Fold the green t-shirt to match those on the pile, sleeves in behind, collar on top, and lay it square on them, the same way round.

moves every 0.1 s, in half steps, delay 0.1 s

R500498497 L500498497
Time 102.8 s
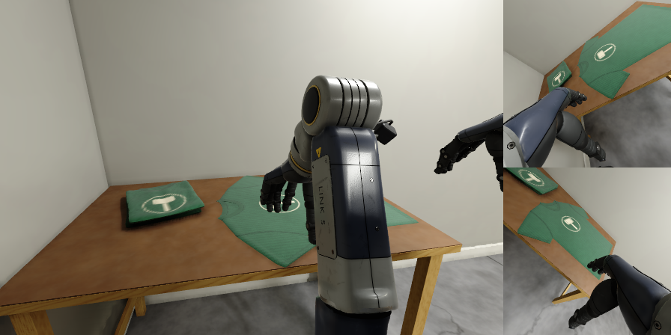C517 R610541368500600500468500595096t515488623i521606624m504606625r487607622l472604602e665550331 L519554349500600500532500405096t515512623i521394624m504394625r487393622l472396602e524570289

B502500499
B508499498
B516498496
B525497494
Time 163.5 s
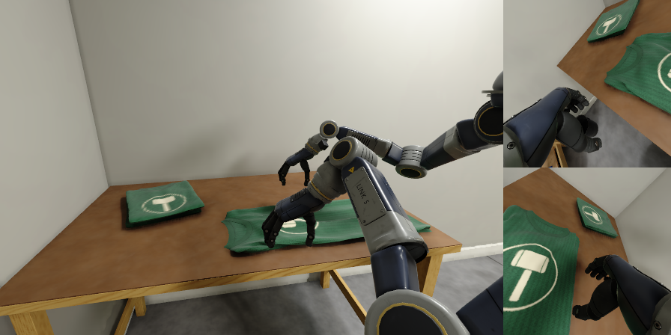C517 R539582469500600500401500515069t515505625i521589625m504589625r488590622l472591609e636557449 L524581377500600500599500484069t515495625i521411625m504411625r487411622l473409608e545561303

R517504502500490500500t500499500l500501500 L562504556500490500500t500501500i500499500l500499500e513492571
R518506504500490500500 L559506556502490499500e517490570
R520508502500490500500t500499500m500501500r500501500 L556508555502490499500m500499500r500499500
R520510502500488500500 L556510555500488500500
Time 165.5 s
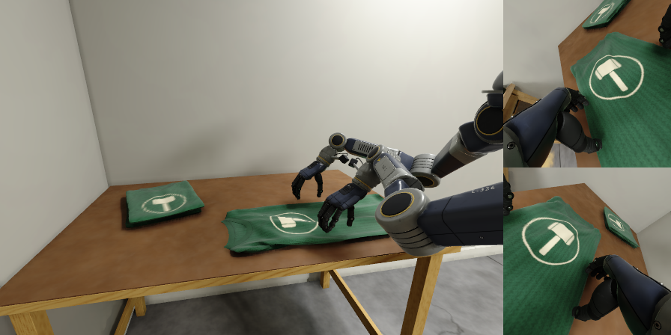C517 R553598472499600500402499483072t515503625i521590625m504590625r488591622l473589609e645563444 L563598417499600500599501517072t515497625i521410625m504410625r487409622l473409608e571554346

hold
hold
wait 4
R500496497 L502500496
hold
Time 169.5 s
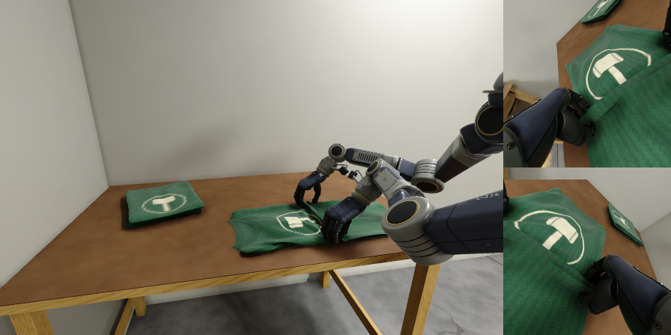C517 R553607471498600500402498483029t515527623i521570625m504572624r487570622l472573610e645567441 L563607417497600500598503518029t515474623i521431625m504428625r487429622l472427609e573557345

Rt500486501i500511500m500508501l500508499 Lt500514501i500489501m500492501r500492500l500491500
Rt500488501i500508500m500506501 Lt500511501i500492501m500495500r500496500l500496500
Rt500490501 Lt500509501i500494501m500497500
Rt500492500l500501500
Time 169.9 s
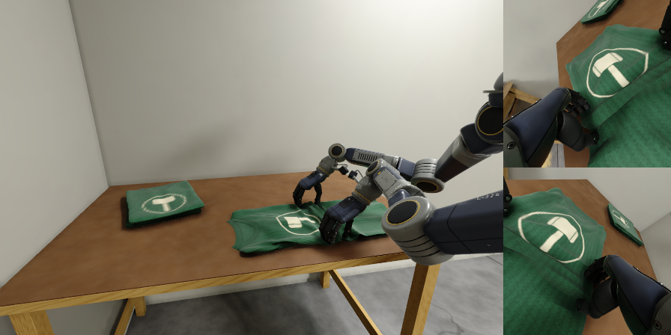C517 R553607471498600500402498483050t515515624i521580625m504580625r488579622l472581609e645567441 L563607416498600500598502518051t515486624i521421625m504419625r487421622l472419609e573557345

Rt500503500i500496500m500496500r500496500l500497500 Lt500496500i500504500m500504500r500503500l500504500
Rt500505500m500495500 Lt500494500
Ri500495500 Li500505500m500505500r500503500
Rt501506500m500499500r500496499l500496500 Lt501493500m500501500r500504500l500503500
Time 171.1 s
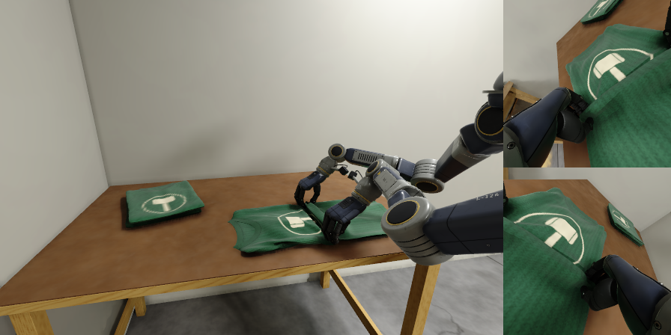C517 R553607471498600500402498483007t517542620i521563624m504565624r488563621l473565609e645567441 L563607416497600500598503518004t517456619i520438624m504436624r487437622l473434609e573557345

Rt501516493i500486496m501492498r500497500l500497500 Lt501486494i500514496m501507498
Ri500486496m501492498r500497500l500497500 Lt501485494i500514496
Rt502517493i500485496m500492498 Lt501484493i500515495m500507498r500502500l500502500
Rt502518492i499485495m500491498r500498500l500498500 Li500516495m500508498r500502500l500502500
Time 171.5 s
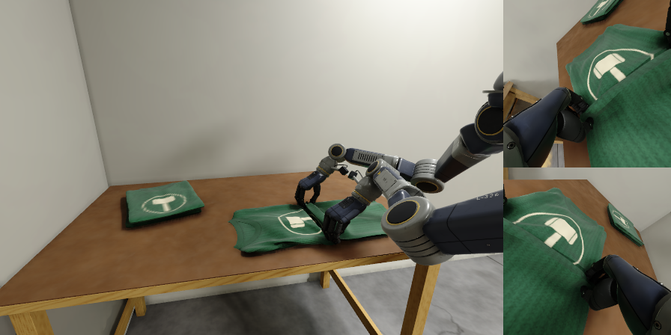C517 R553607471498600500402498483005t517543620i521562625m504563624r488559621l473561609e645567441 L563607416497600500598503518003t517456620i521438625m504438624r487441622l472439609e573557345

Ri499484495r500498500l500498500 Lt501483492r500502500l500502500
Rt501519491i499483494m500490497r500498500l500498500 Li499517494m500508497r500502500l500502500
Rr500498500l500498500 Lt501482492m500509497r500502500l501502500
Rt502520491m501490497 Li499517494
Ri500483494l500499500 Lt501481491
Rr500499500 Li499518494r500501500l500501500
Ri500482494m500490496r500499500l500499500 Lr500502500
R503506498499500498500t501521490m500489496 Lm501509496l500501500
R503502498r500499500l500499500 L502500496t501480490i499519493l500501500
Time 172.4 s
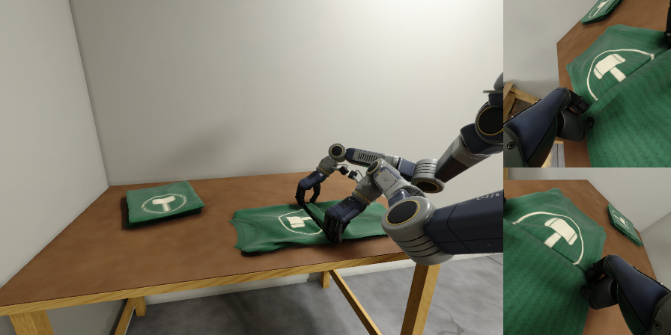C517 R553607471498600500402498483004t517542621i522562625m504562625r488556622l472558609e645567441 L563607417497600500598503518002t517456621i521439625m504440625r487444622l473442609e573557345

R504494499500500500500i498482493r500499500 L502494496
R503486500498500501500t501522489m501489496l500499500 L500486497498500501500l500501500
R503478500500500503500r500499500 L502478496500500503500t501479490m500509496
R503472498500500503500i500481493r500499500 L503474495500500503500
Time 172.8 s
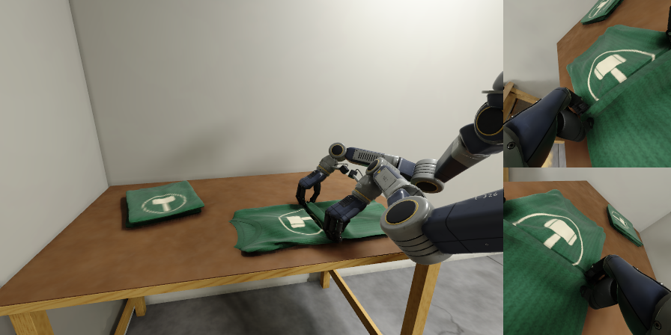C517 R553605471497600499402497482004t517542621i520562625m504561626r488555622l472557609e646567441 L563605416497600499598503517001t517457621i520439626m504441625r487445622l473443609e573557345

R503470498500500503500i500481493l500499500 L501472494500500503500r500501500
R502470499499500506500m500489496 L500468497499500506500i500520493l500501500
R502466499499500506500t501523489r500499500e506490508 L502466499499500506500t502479490e496482511
R502462499499500506500e507488509 L503464498499500506500m501509497e496480511
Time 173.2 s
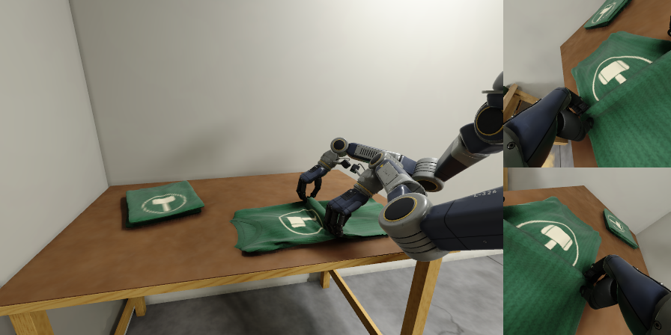C517 R553599471494600499402494482004t517542622i522561626m504560626r488554622l472556609e647565442 L563599416494600499598506517001t517456621i520439626m503441625r487446622l472444609e572554346

R502460499498500507500i499481493l500499500 L502460496498500507500t502478489i500520492r500501499
R502458496499500508500t501524489m501489495r500499500 L502456496499500508500i500521492l500501500
R503454498499500508500 L503456498499500508500t502477489m501510496r500502500
R503456498498500507500t501524488i497480492m501488495 L503458498499500508500t501477489
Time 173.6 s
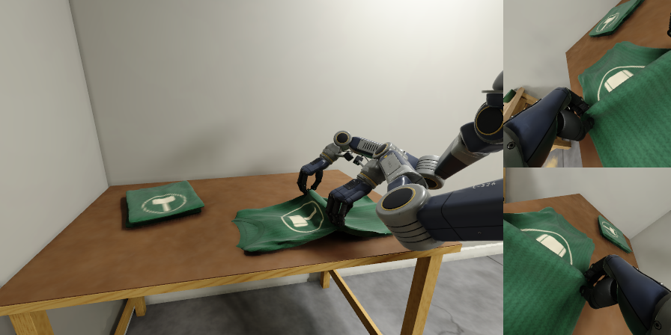C517 R553590471488599498402488483003t518542622i523561626m504560626r488554622l472555609e648564443 L563590416488599498598512517001t518457621i522439626m504441626r487447621l472445609e571551348

R502462499498500507500t501524488r500498500l500499500 L506460501499500506500e491468515
R502464499499500506500i498479492 L506464501499500506500i497522491l500501500e466426519
R502456499499500508500 L499458496499500508500t501476488m500511495e462406520
R503446498499500511500 L497448492497500510500e475404520
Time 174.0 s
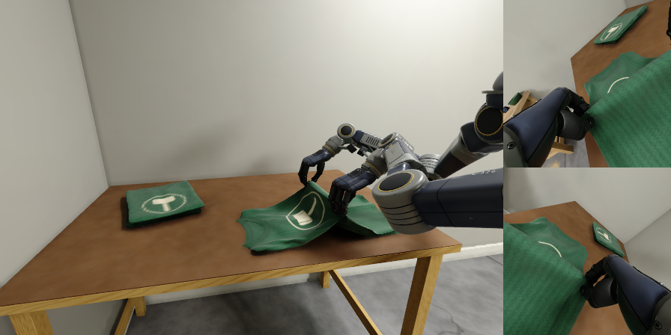C517 R553582472484599497403483483003t517543622i520562626m504560626r488552622l472554609e649563445 L564582417483598497597517517001t517456622i520438626m504442626r487448622l472446609e566538352

R503440498499500511500 L501442494497500510500e489400521
R503436498499500511500 L505438496496498511500r500501500e502402519
R503454498499500508500 L503454498498498507500e507436512
R503480498498500504500 L502480496500500503500e502476503
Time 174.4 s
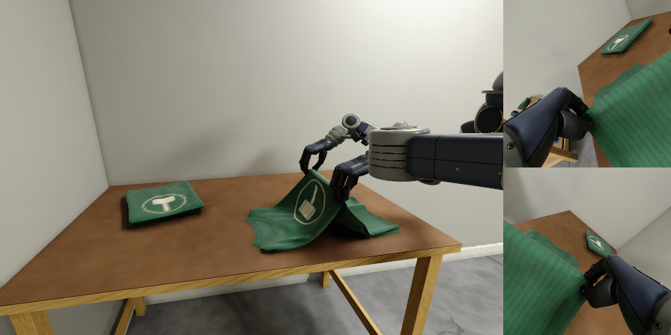C517 R553569472475597496405475483003t518543622i521562626m504560626r488552622l472554609e649561447 L563569416475597496595526517001t517456622i518438626m503442626r487448622l472446609e565519355

L499496496
hold
hold
hold
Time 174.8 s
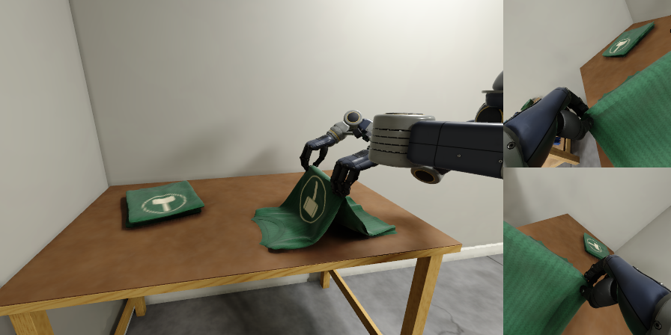C517 R553568472474597495405474483003t518543622i521562626m504560626r488552622l472554609e649560446 L563568416475597496595526517001t517456622i518438626m503442626r487449622l472446609e565518355

L503498498
R500498497 L505498496
hold
hold
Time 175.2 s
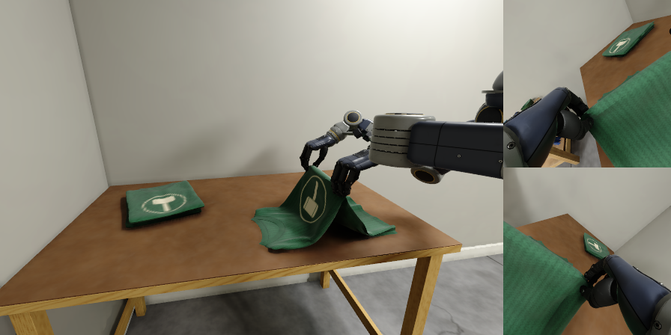C517 R553568472474597495405474483003t518543622i521562626m504560626r488552622l472554609e649560446 L563568416475597496595526517001t517456622i518438626m503442626r487449622l472446609e565519355

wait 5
R502492496e501492502 L500492497e504494502
R502482496e501482502 L500482497e504484502
R502470499e498470501 L502472496e504472502
R500460497e498462501 L502462496e504462502
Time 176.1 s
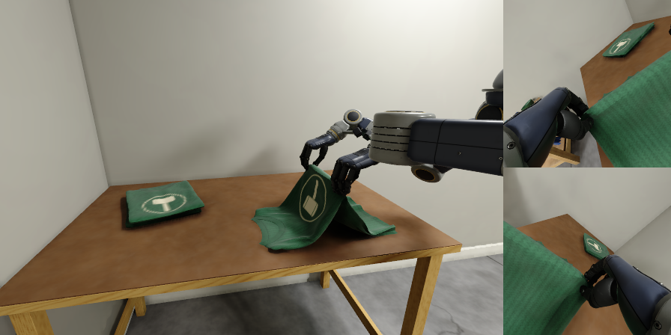C517 R553566472475597495405474483003t518543622i521562626m504560626r488552622l472554609e649557447 L563566416475597495595526517001t517456622i518438626m503442626r487449622l472446609e565515355

R502450496e497456502 L502452496e501458502
R502446496e498454504 L500446497e501456502
R500452497e497456502 L500452497e503458500
R500458497e497458500 L500458497e504460502
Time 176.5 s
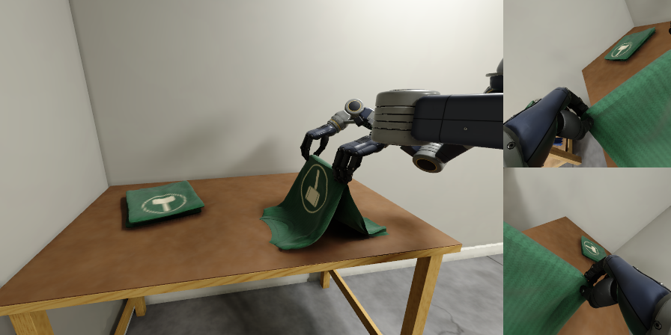C517 R553555472474597495405474483003t518543622i521562626m504560626r488552622l472554609e649547447 L563555416475597496595526517001t517456622i518438626m503442626r487449622l472446609e565505355

R500456497e498456501 L502456496e504458502
R503454498e498456501 L502454496e503456500
R503454498e498458501 L502454496e503456500
R502458496e498460501 L502458496e503460500
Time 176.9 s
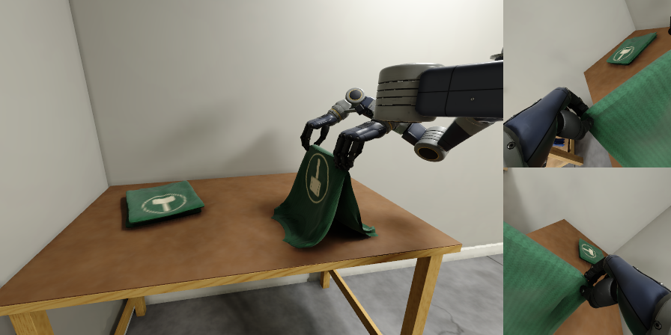C517 R553546472474597495405474483003t518543622i521562626m504560626r488552622l472554609e649538447 L563546416475597495595526517001t517456622i518438626m503442626r487449622l472446609e565496355

R500462497e497462500 L502462496e504464502
R500460497e497460500 L500462497e504462502
R500458497e498458501 L500460497e504460502
R502458496e498458501 L502458496e503460500
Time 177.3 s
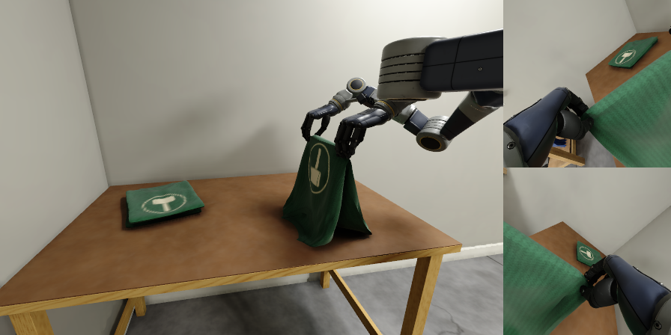C517 R553537472474597495405474483003t518543622i521562626m504560626r488552622l472554609e649529447 L563537416475597495595526517001t517456622i518438626m503442626r487449622l472446609e565487355

R503456498e498458501 L502456496e501460502
R502456496e498458501 L502458496e501460502
R502456496e498460501 L502458496e503460500
R500460497e497462500 L500460497e503462500
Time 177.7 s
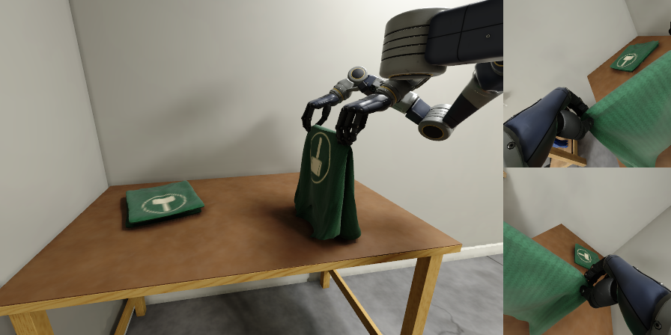C517 R553528472474597495405474483003t518543622i521562626m504560626r488552622l472554609e649520447 L563528416475597496595526517001t517456622i518438626m503442626r487449622l472446609e565478355

R500462497e499462498 L500462497e503464500
R502470496e500464497 L502470496e504466502
R502480496e500474497 L502480496e504474502
hold
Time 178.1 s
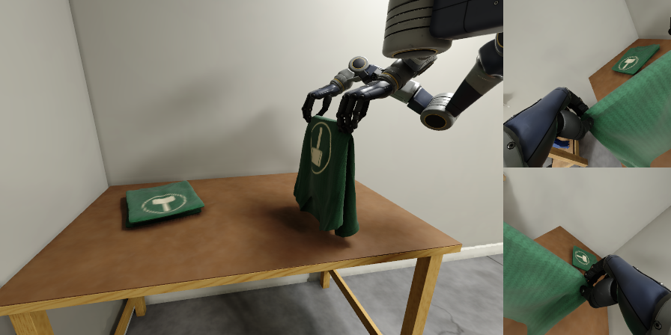C517 R553521472475597495405474483003t518543622i521562626m504560626r488552622l472554609e650513446 L563521416474597495595526517001t517456622i518438626m503442626r487449622l472446609e565471355

R502494499
hold
hold
hold
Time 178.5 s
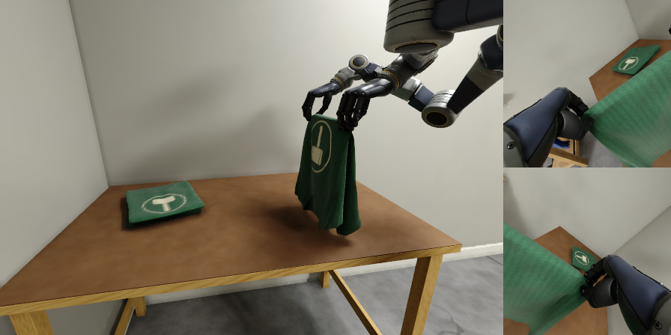C517 R553521472475597495405474483003t518543622i521562626m504560626r488552622l472554609e650513447 L563521416475597495595526517001t517456622i518438626m503442626r487449622l472446609e565471355

hold
hold
R502498496
hold
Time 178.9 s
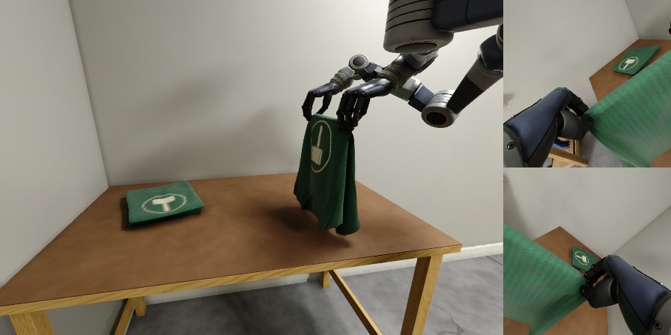C517 R553521472474597495405474483003t518543622i521562626m504560626r488552622l472554609e650513447 L563521416475597496595526517001t517456622i518438626m503442626r487449622l472446609e565471355

hold
hold
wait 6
R502486496501500504500 L502486496498500504500e505484503
R503476498499502508500e502500499 L501476494499500508500e508472507
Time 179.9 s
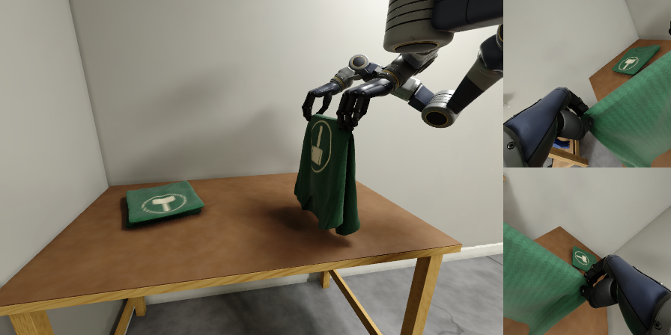C517 R553521472474596495405474483003t518543622i521562626m504560626r488552622l472554609e650513447 L563521416474597495595526517001t517456622i518438626m503442626r487449622l472446609e565470355

R505472496499502508500e500496497 L499472496499502508500e508468504
R503472495499502508500t501524488e500496497 L499474496499502508500e508470504
R503476495499502508500 L498478494499502508500e507474502
R502476496499502508500 L496476495499502508500e506476501
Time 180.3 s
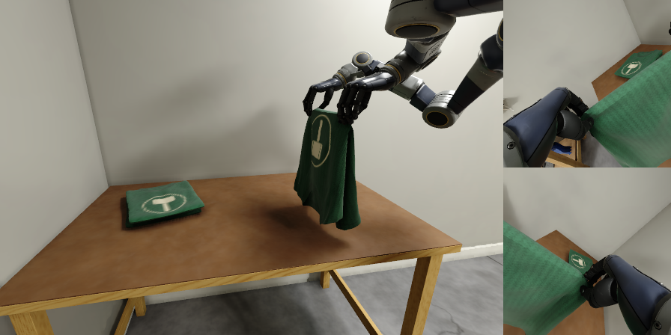C517 R553515472468595495407467485003t518543622i521562626m504560627r488552622l472554609e651513446 L563515416468595495593532515001t517456622i517438626m503442626r487449622l472446609e566463356

R500480497498504507500 L496480495498504507500e502484499
R500482497498504507500 L496482495498504507500e500486497
R502484496499504506500 L495486494499502506500t502477488e502486499
R501488494499504506500 L495488494499502506500e503480498
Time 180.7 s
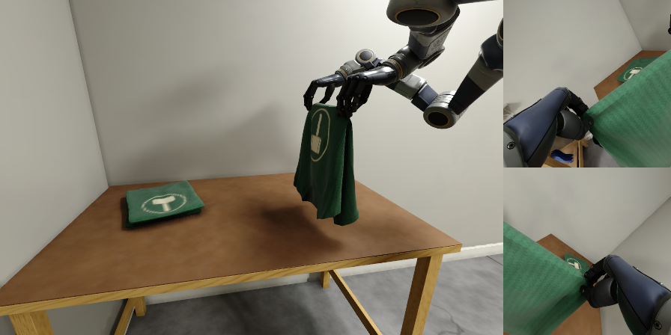C517 R553511472463593494408463487003t518543622i521562626m504560627r488552622l472554609e651514445 L561511416463593494592537512001t517456622i517438626m503442626r487449622l472446609e566459356

R498490494499504506500 L491490492501504504500e498482497
R495492491499504506500 L487494490501504504500e491484492
R490494487501504504500 L480494485499504506500e489478489
R486494485501504504500 L475494481498506504500e487472487
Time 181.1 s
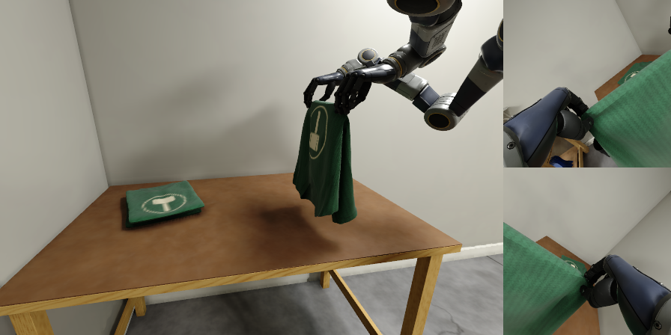C517 R552510471459591495409459491003t518543622i521562626m504560627r488552622l472554609e651515444 L558510414460591496591541510001t517456622i517438626m503442626r487449622l472446609e565455354

R482494481500506503500 L470494481500506503500e481476482
R477494477500508503500 L464496477500506503500e474486480
R473496475500506503500 L460494475500506503500e466490473
R471496472501506504500 L458494472501506504500e467486470
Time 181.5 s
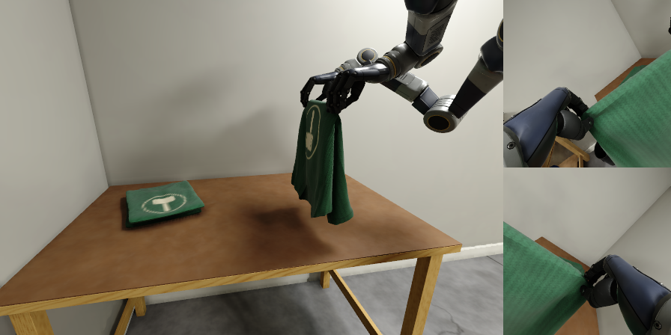C517 R547509467457590497410457495003t517543622i521562626m504560627r488552622l472554609e649517443 L551509411457590497590543505000t517455621i517438626m503442626r487449622l472446609e559450349

R469496471501508504500t502524488 L454496470501506504500e466484466
R468494469500508503500m500487494 L453496469500508503500e463486463
R465494469500508503500 L450496468500508503500e462486458
R464494467501508504500i499478491 L449496467501508502500e466484456
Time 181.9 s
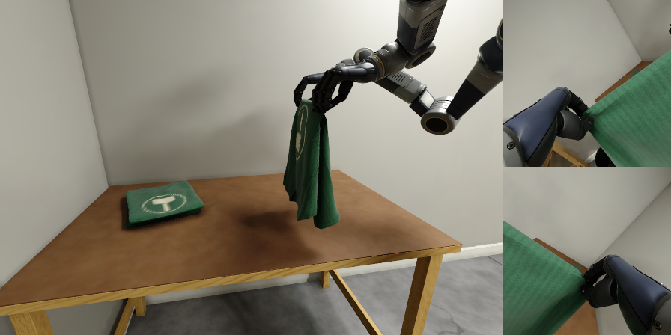C517 R540508462455589500411455500003t517543622i521562626m504560627r488552622l472554609e646518443 L540508405455589499589545500000t517455621i517438626m503442626r487449622l472446609e551447341

R463496466501508504500 L449496467501508502500e467484455
R463496466500508503500 L446496466500508503500e467486452
R463496466500510503500 L446496466500508503500e465496449
R466496466501510502500 L449498467500508503500
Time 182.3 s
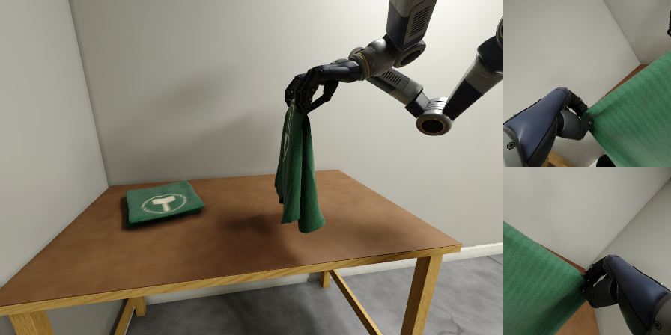C517 R531508455453588502412453505003t517543622i522562626m504560627r488552622l472554609e640518442 L528508398454589502588546495000t517455621i517438626m503442626r487449622l472446609e543444330

R466496466501508502500 L450498468501508502500
R467496467501508504500 L451498467501508502500
R470498468501508504500 L454498467501508504500
R473498468500508503500 L455496469501508504500e486488455
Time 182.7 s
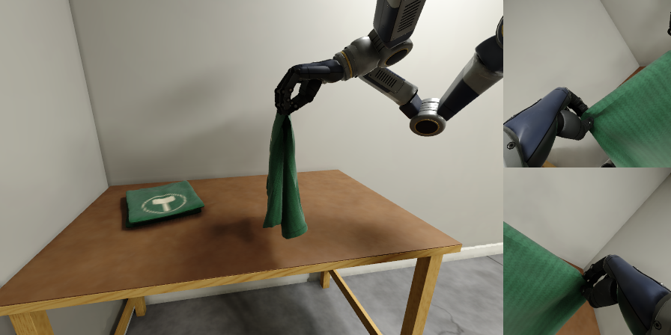C517 R523508448452588506413452511003t517543622i522562626m504560627r488552622l472554609e634519440 L516508392453588506587547489000t517455621i517438626m503442626r487449622l472446609e538443319

R473496468500508503500 L458496472501508502500
R474498470501508502500l501499500 L459498474501508502500e482502451
R477498470502510503500 L461500472500508503500e478516449
R475498468501510504500 L461500472500508503500
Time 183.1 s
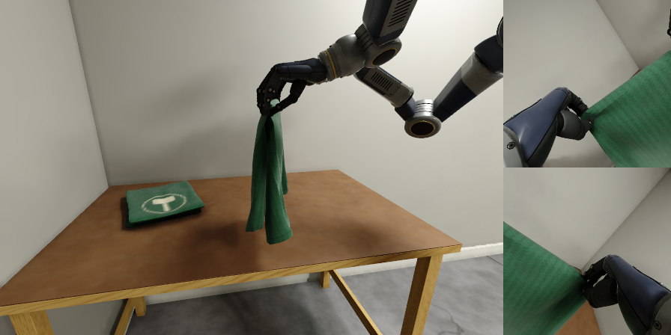C517 R517508443452587509414451516003t517543622i522561626m504560627r488552622l472554609e628520438 L507508387452587509586549484000t517455621i517438626m503442626r487449622l472446609e534443308

R475498468500508503500 L461498472502508503500
R477498470501508502500 L459498471502508503500
R477496470501508502500 L461498472501508502500
R478498469501508502500e469494493 L461496472501508502500e498494458
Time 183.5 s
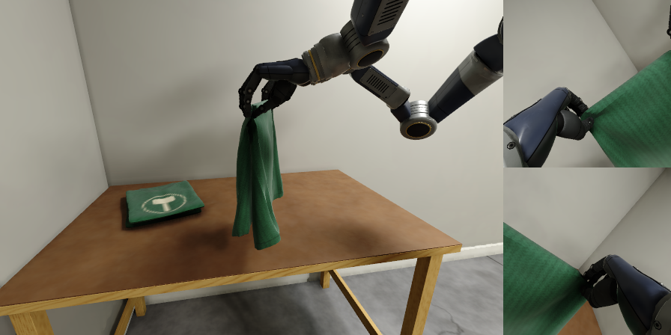C517 R511508436451586512416449521003t517543622i522561626m504560627r488552622l473553609e622520435 L497508381451586512584551479000t518455621i517438626m503442626r487449622l472446609e532443298

R478498469501508504500 L461496472501508502500e500492462
R478498469501510504500 L462498474501510502500e500496462
R477498467501510502500 L462500474500508503500
R477498467501508502500 L461498472501508504500
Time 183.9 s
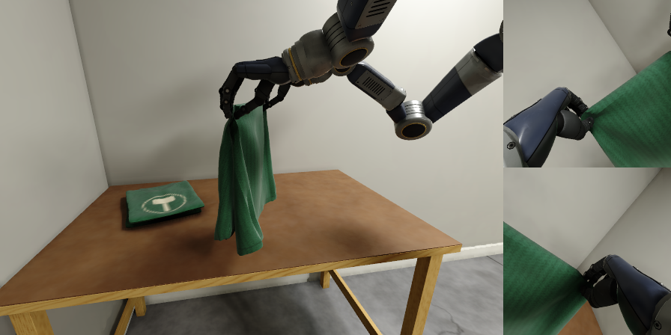C517 R505508430450585516419448527003t517543622i522561626m504560627r488552622l473553609e616519433 L488508376451586516581551473000t518455621i517438626m503442626r487449622l472446609e532441290

R478498469501508502500 L462498471502508503500
R480498468501510502500 L463498473501510502500e502500463
R480498468500510503500 L463498473501510502500e503500468
R480498468500508503500 L463498473501508502500e503504468
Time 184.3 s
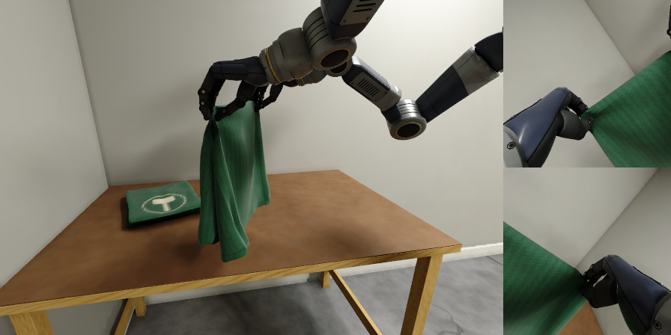C517 R500508423451585520421447532003t516543622i522561626m504561627r488552622l473553609e609518429 L479508371451585519579553468000t518455621i517438626m503443626r487449622l472446609e533441282

R480498468501508502500 L463500473501508502500e502508470
R480496468501510502500 L463498476501508502500
R479498466501510502500 L463496476501510502500
R483498468501508502500 L466496476501510502500e500522467
